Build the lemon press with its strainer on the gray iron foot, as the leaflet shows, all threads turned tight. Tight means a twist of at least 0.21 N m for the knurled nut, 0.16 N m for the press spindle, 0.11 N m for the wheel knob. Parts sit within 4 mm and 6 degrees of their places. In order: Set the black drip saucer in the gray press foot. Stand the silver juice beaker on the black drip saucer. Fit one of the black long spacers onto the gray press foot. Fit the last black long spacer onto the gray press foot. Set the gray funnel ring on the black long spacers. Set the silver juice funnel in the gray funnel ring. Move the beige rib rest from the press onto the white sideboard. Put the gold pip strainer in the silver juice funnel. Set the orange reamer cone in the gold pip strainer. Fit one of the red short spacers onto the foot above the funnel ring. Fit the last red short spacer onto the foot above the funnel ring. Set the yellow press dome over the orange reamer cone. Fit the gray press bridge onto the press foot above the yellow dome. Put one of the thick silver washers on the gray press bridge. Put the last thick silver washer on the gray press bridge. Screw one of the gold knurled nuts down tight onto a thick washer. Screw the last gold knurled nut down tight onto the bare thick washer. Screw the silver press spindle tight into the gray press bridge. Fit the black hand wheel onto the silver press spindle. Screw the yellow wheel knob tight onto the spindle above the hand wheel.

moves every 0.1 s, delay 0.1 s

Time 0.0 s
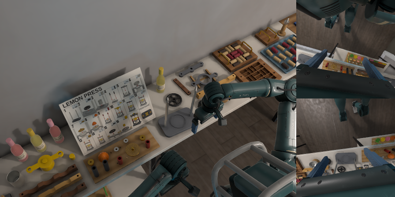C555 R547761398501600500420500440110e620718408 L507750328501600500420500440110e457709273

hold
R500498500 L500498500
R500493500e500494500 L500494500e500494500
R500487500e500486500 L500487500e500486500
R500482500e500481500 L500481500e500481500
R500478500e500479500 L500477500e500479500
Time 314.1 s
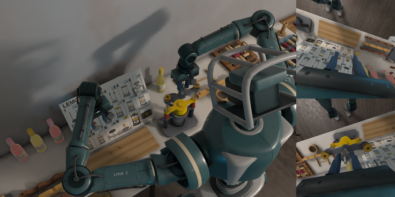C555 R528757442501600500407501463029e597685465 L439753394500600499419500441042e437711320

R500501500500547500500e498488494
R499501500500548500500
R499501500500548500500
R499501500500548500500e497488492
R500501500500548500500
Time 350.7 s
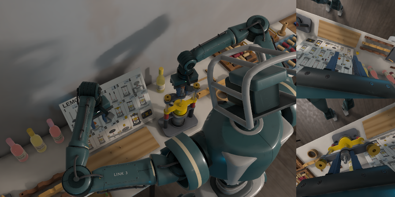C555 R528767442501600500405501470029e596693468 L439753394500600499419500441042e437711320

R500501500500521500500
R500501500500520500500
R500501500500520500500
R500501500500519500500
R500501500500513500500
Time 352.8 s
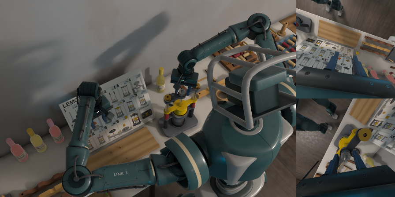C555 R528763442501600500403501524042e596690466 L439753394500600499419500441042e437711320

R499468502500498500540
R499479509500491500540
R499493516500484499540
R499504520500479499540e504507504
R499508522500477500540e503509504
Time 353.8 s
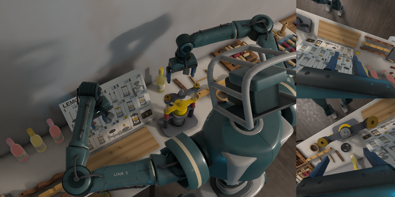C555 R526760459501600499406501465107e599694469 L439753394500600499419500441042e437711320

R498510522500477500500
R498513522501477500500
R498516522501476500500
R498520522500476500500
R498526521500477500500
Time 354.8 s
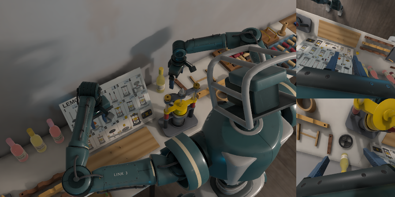C555 R525793479501600500455500411107e595716471 L439753394500600499419500441042e437711320

R500553500e489526497 Le500499500
R500551500e491527496
R500546499e491525495
R500536499500499500500
R499522500
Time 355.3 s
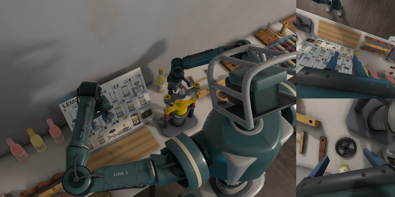C555 R525819478502600499457500410107e590729469 L439753394500600499419500441042e437711320

R500510501
hold
R500499500
hold
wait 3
R499507500
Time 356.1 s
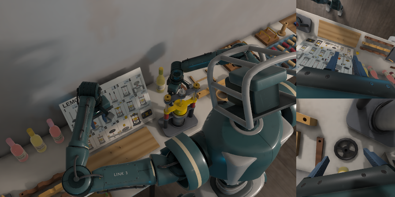C555 R525821478502600500457500410107e590731469 L439753394500600499419500441042e437711320

R499514500
R500518499
R500518500501500501500
R500517501
R500513500500500500500
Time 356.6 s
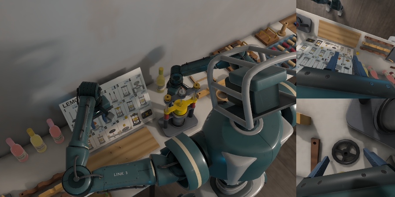C555 R524830478501600500457501410107e588737467 L439753394500600499419500441042e437711320

R500507500
hold
R500500500
R500500500500500500472
hold
hold
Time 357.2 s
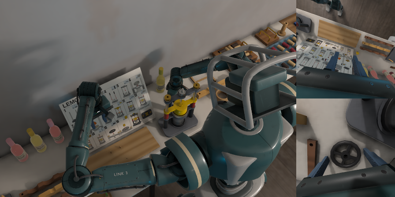C555 R524832478501600500457500410101e587738466 L439753394500600499419500441042e437711320

hold
hold
hold
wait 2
R500492500
R500481500
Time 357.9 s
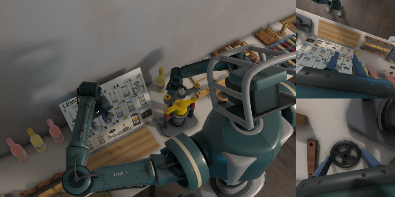C555 R524831478501600500457500410090e588737466 L439753394500600499419500441042e437711320

R500469500e507478507
R500461500500501500500e507473508
R500454500e510472508
R500449500e512470506
R500446500499501500500
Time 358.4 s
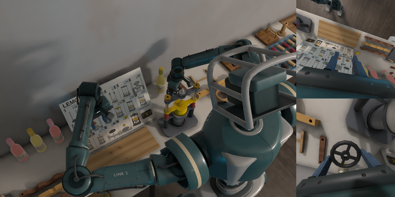C555 R524812478501600500456501410090e591727470 L439753394500600499419500441042e437711320

R500447500500502500500
R500449499
R500447500500501499500e506472500
R500448499499501499500e505471498
R500447498499502500500e505474498
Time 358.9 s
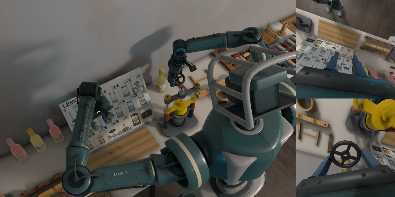C555 R524783478501600501454501411090e596711471 L439753394500600499419500441042e437711320

R501449492e506474497
R502452484500501500500
R502460471500501500500
R502468461500502500500
R503479454
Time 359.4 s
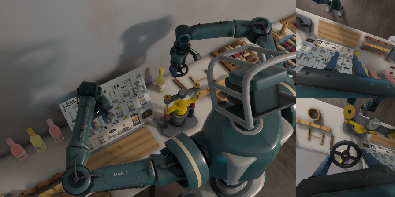C555 R525757469500600500452500412090e600698470 L439753394500600499419500441042e437711320

R504487451500501499500
R504492451500501499500e495487495
R503494456500501500500e494487495
R502502471499501500500e495495498
R501509485
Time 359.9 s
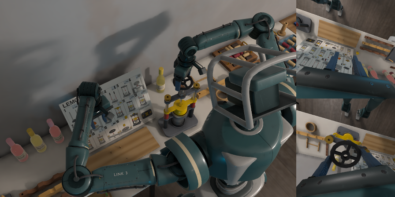C555 R527751444501600501450502414090e598690467 L439752394500600499419500441042e437711320

R500509495
hold
hold
hold
hold
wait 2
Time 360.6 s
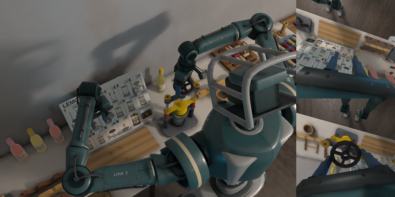C555 R528754442501600500449501414090e597691467 L439753394500600499419500441042e437711320

R500502500
R500504501
R500505501
R500505500
R500509500
R500512500
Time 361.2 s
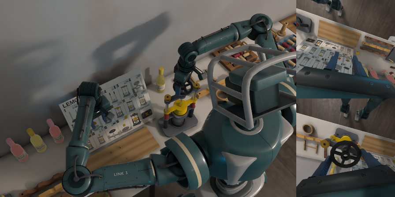C555 R528756442501600500449501414090e597692468 L439753394500600499419500441042e437711320

R500512500
R500510500
R500510500
R500509500
R500505500
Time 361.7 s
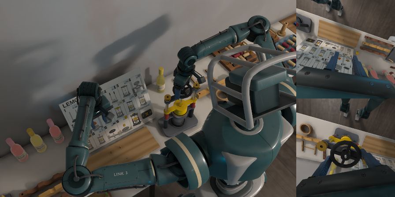C555 R528762442501600500449501414090e596696469 L439753394500600499419500441042e437711320

hold
hold
R500501500500500500512
hold
R500500500
hold
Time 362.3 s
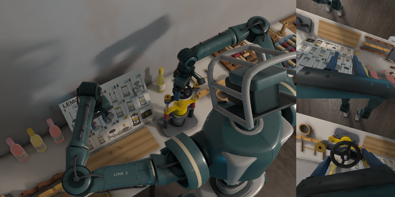C555 R528763442501600500449501414102e596696469 L439753394500600499419500441042e437711320

hold
hold
R500491500 L495507500500503500514
R502482502500501500500 L490516500500507500500
R511480508500503500500e516489499 L483526500500511500500
R522482514500505500500e528490500 L478534500500515500500
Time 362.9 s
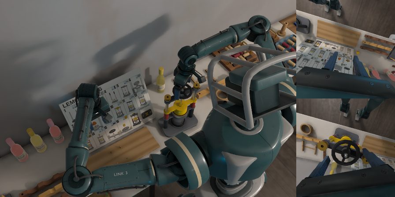C555 R528758443501600500448501414102e599693468 L436757394500600499415500447056e437712319

R534487521500508500500e540495501 L476538500500517500500
R542493527500511500500e549501501 L474541500500518500500
R545496529500511500500e553506499 L474541500501518501500
R545497529500511500500e551507495 L474540500501518501500
R545498529500511499500e549508492 L473541500500518500500
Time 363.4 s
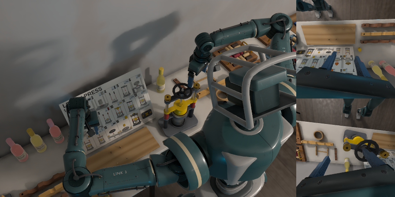C555 R549753456500600500434500425102e625693468 L423779393500600499403500477056e437717320

R546498530500511499500e546510489 L473541501500518500500
R545499530500511499500e544511487 L474541500500518500500
R545500529500511500500e540513485 L474540500501518501500
R545500529500511500500e538513483 L474541500501518501500
R545500529500511499500e533513483 L474541500501518500500
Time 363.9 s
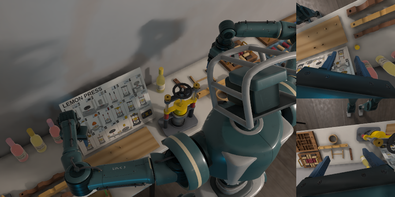C555 R573752473500600500420500440102e649700461 L408802392500600499401500511056e436723329

R543499528500511499500e528512484 L475539501500517500500
R539500526500510500500e523510485 L476536501500516501500
R530500519500508500500 L482527500500513501500
R519500512500505499500 L489517500500508500500
R509500506 L494509501501504500500
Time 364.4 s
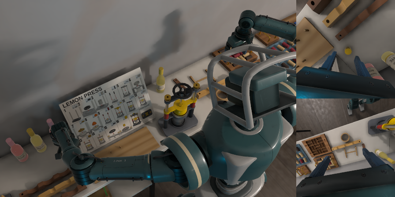C555 R593752486500600499411500455102e661705454 L396820392500600498408501539056e437731340

R502500502
hold
hold
hold
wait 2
L500506500500500500488
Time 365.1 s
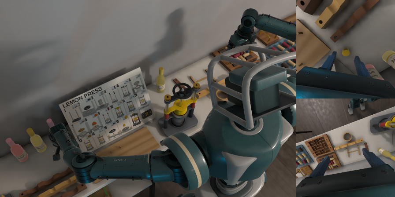C555 R594752487501600499410500456102e661705454 L395822392500600499409500541056e437732340

L499512500
L500517501
L500518500
L500516500500500501500
L500513500
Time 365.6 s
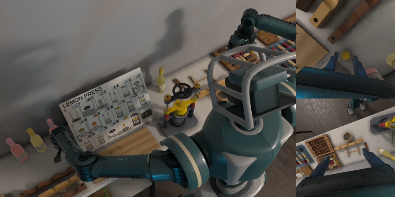C555 R594752487501600499410500456102e661705454 L395829392500600499409500541044e438737343

L500508500
hold
hold
L500500499500500500470
hold
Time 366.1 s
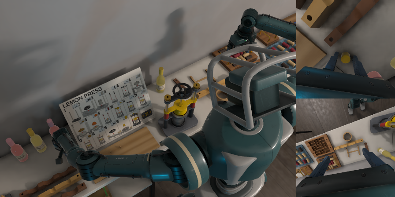C555 R594752487501600499410500456102e661705454 L395832392499600499409500541044e439738344

L500500500
hold
hold
hold
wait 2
L500491500
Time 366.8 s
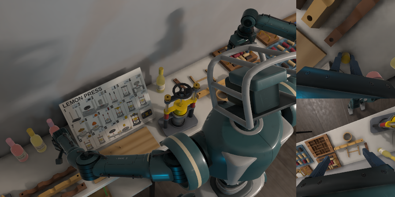C555 R594752487501600499410500456102e661705454 L395832392499600499409500541025e439738344

L502480500
L511471501
L522467502e493476480
L532465503
L539464503
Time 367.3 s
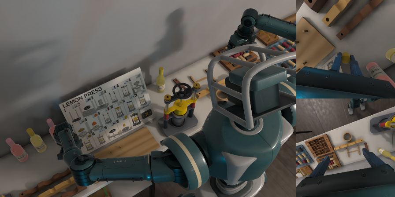C555 R594752487501600499410500456102e661705454 L404816393499600499409499540025e436727334

L541465503
L542464505
L542464505
L542464504
L542464504
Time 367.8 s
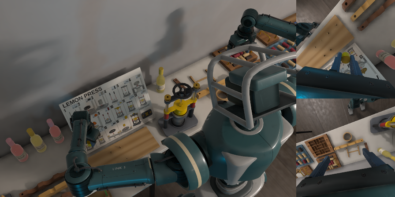C555 R594752487501600499410500456102e661705454 L426797396499600500408499540025e436721324

L542464505
L542466505
L542467506
Re500501500 L544468510e498489515
L545470512
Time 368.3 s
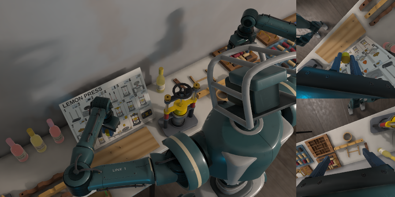C555 R594752487501600499410500456102e661705454 L450778400499600500408499540025e436716326

L545473516
L546476519
L546480522
L547482524e505487545
L546484525
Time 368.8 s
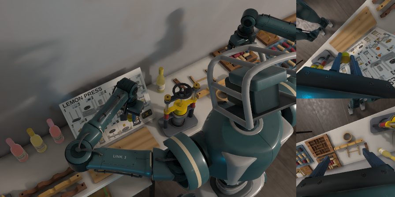C555 R594752487501600499410500456102e661705454 L475765411499600500408500540025e436711347

L546484526
L546484527
L545485527
L546484527
L546484526e528486543
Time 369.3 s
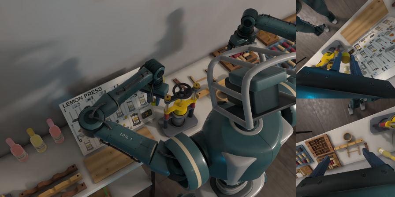C555 R594752487501600499410500456102e661706454 L497757425499600499408500540025e443706368

L546485526e531485540
L546485526
L543486525
L539488522
L527498515
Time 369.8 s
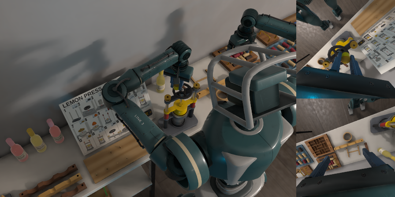C555 R594752487501600499410500456102e661705454 L523749440499600499408500540025e464699394

L514507508
L505507503
L501502501
hold
hold
hold
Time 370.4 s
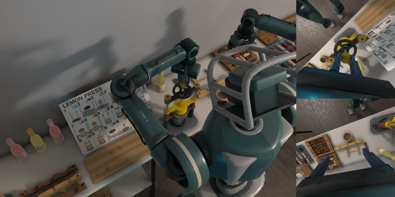C555 R594752487501600499410500456102e661705454 L527751442500600500408500540025e468699397

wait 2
L500508500
L500515500
L500515500
L500513500
L500511500
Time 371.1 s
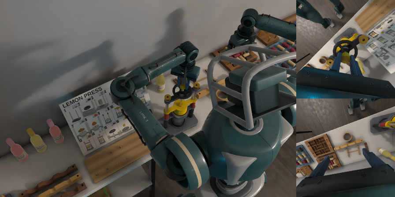C555 R594752487501600499410500456102e661705454 L527756442500600500408500540025e467703397

L500509500
hold
L500502500
hold
hold
L500502500500524500500e500500500
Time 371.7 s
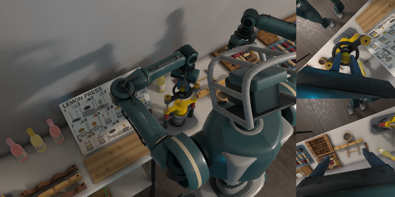C555 R594752487501600499410500456102e661705454 L527759442500600500408500540025e467704397

L500502500499549500500
L500502500499558500500
L499502500500558500500e500505501
L499502500500559500500
L499502500499559501500
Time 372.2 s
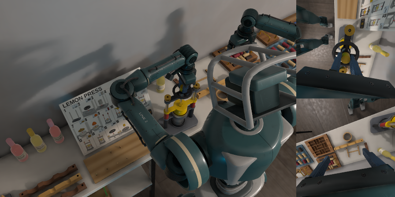C555 R594752487501600499410500456102e661705454 L527759442500600500484500599025e466706397

L499502500499560501500e502504502
L499502500500558500500
L499502500500558500500
L499502500499556501500
R500500500 L499502500499543501500e501501501
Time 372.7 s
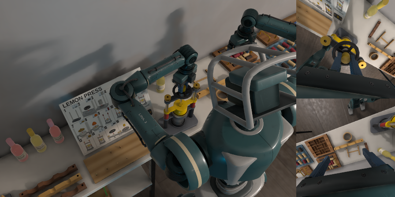C555 R594752487501600499410500456102e661705454 L527759442500600500580500561025e467709398

L499501500500528501500
L499501500500522501500
L499501500500520501500
L499501500500520501500
L499501501500523501500
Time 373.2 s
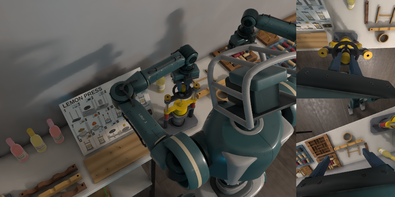C555 R594752487501600499410500456102e661705454 L527759442500600500598500521025e466709398

L499502501500536501500
L499502501500550501500e500501500
L499502501500557501500
L499502501500554501500
L499502501500534501500
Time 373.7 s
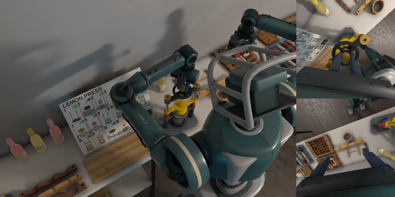C555 R594752487501600499410500456102e661705454 L527759442500600500579500439025e467711398

L499501501500513501500
hold
hold
L500500500500500500500
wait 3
L500500500500500500510
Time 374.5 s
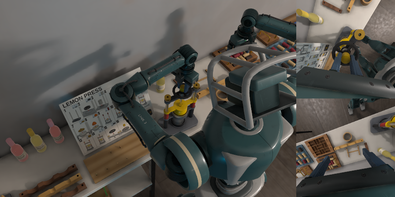C555 R594752487501600499410500456102e661705454 L527759442500600500572499430025e467711398

L500500500500500500509
hold
hold
L500500500500498500500
L500501501500480501500
L499501501500457501500
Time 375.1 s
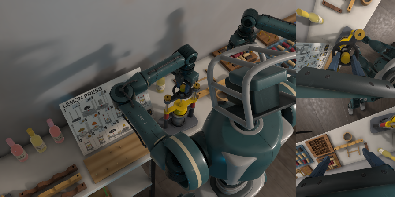C555 R594752487501600499410500456102e661705454 L527759442500600500575500434034e467711398

L500501500500445500500
L500500499501441500500e499496499
L500500499501441500500
L500500500500441500500
L500501500500441500500e501495500
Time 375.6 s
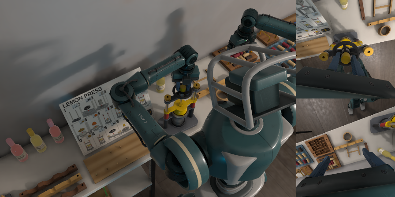C555 R594752487501600499410500456102e661705454 L527759442499600500598500520034e467710398

L500500500500442500500
L500499500500440500500
L500500500500441500500
L500501500501441500500e501494500
L500500500501442500500
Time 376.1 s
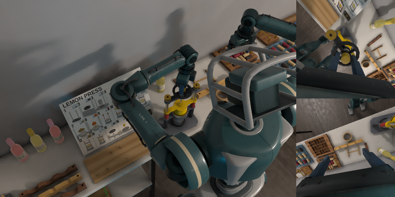C555 R594752487501600499410500456102e661705454 L527759442499600499514501599034e467708398

L500500500500442500500
L500500500500441500500e500495499
L500500500500441500500
L500500500501441500500
L500500500501441500500e500493499
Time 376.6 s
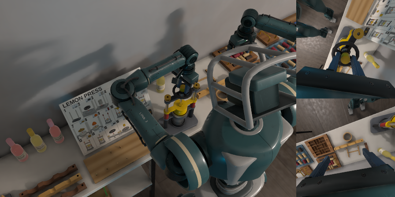C555 R594752487501600499410500456102e661706454 L527760442499600499418500557034e467705398

L500500500500441499500
L500500500500441499500
L500500500500441500500e501493499
L500500500500441500500
L500500500501441500500
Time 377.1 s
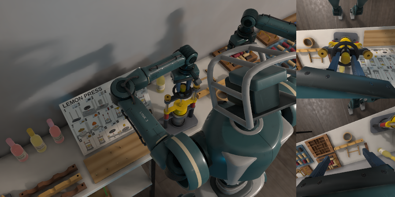C555 R594752487501600499410500456102e661705454 L527759442500600499412499452034e467702397

L500500500501441500500
L500500500500441500500e502490499
L501500500500441500500
L501500500500443500480
L500500500500460500500
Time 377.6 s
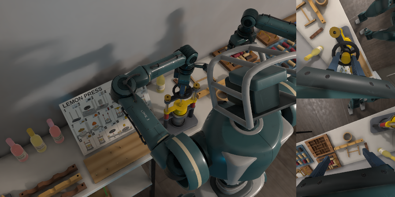C555 R594752487501600499410500456102e661705454 L527760442499600500503500400034e468698397

L499500500500484500500
hold
L500500500500502500500
L500500500500520500500
L500500500500543500500e499504500
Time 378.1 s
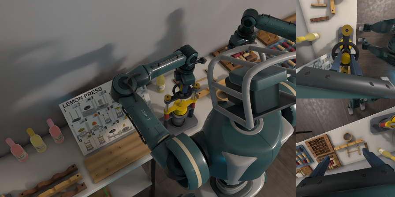C555 R594752487501600499410500456102e661705454 L527760442500600499527499404025e468698397

L500500500500556500500
L500500500500559500500
L500500500500558500500e499505501
L500500500500558500500
L500500501499558500500
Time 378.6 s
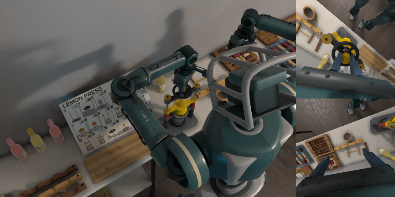C555 R594752487501600499410500456102e661705454 L527760442499600500428500431025e467701397

L500500501499560500500
L500500501500558500500e500505501
L500500501500558500500
L500500501500559500500
L500500501500559500500e499504500
